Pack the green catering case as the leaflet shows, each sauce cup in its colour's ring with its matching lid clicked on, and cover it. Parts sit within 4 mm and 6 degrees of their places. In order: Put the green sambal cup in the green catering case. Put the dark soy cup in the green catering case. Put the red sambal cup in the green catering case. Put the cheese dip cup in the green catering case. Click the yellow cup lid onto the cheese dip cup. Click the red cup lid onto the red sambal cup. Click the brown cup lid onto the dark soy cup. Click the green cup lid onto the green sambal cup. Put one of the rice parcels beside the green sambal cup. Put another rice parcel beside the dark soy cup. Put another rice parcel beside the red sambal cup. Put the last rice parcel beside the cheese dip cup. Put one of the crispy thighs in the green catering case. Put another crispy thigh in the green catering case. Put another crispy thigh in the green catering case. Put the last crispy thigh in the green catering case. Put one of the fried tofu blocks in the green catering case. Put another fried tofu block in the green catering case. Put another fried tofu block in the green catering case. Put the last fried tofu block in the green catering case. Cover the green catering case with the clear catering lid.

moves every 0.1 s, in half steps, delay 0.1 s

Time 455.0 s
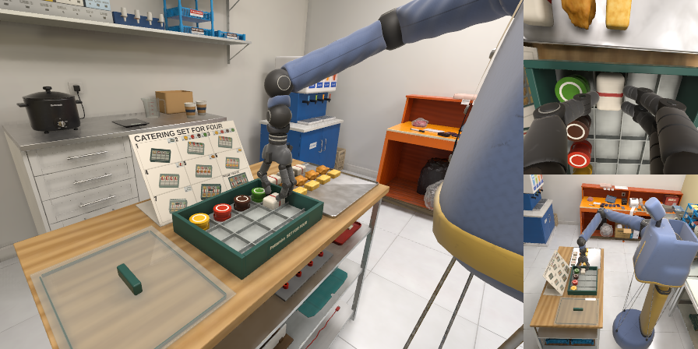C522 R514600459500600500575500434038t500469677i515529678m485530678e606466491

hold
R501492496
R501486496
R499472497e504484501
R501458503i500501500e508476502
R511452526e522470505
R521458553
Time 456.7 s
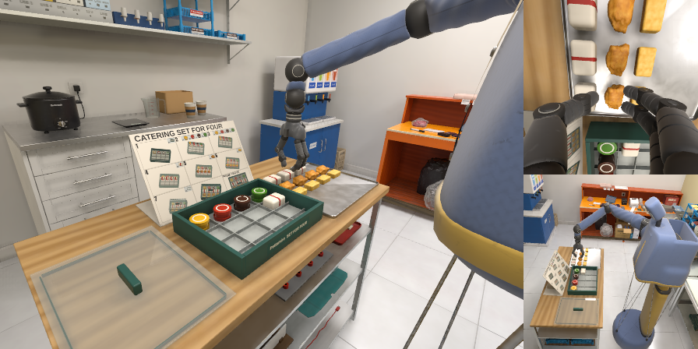C522 R532591508500600499575500433039t500469677i515530678m485530678e629456492

R536500595
R534500592
R532502585503502499500e485504502
R529500574
R522498557
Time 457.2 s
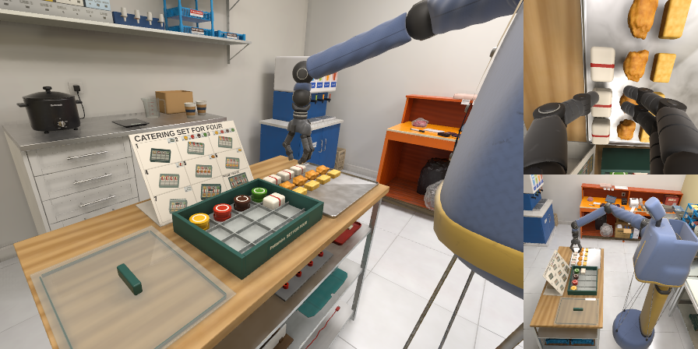C522 R542593535500600499574499433039t500469677i515530678m485530678e631457492

R517498539502500501500
R507498517
R501496503
hold
hold
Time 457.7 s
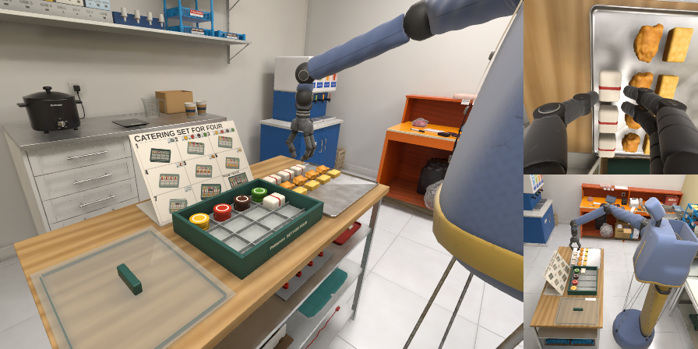C522 R546593545500600500574500433039t500469677i515530678m485530678e630458492

R501496498
hold
hold
hold
R501510496
R501524498
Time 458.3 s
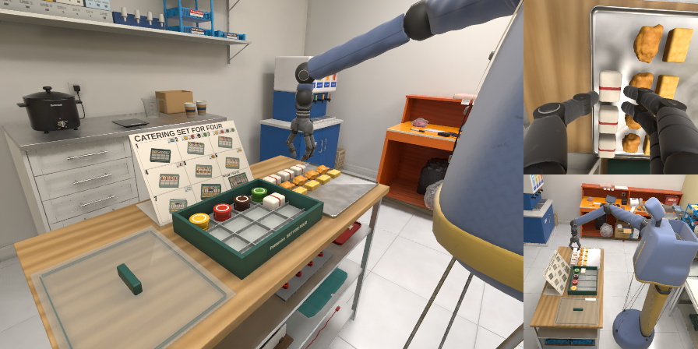C522 R546594545500600500574500433039t500469677i515530678m485530678e630458492

R501534498
R501534498
R499526496
R501516496
R501506496
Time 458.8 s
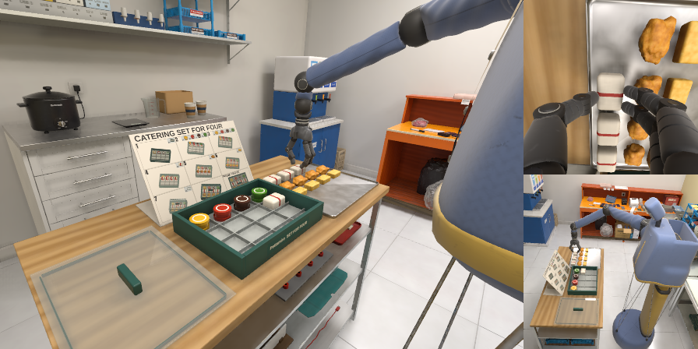C522 R546603545500600500574500433039t500469677i515530678m485530678e627463492

hold
Rt500504500i500496500
Rt500505500i500495500
Rt500505500
Rt500506500i500501500
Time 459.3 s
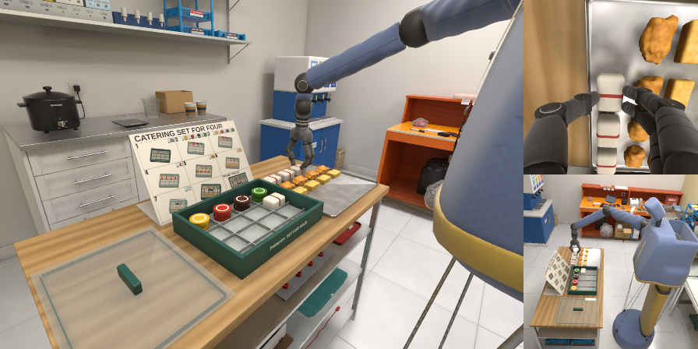C522 R546603545500600500574500433035t500471677i515528678m485530678e627463492

Rt500506500
Rt500506500
Rt500506500
Rt500506500
Rt500503500
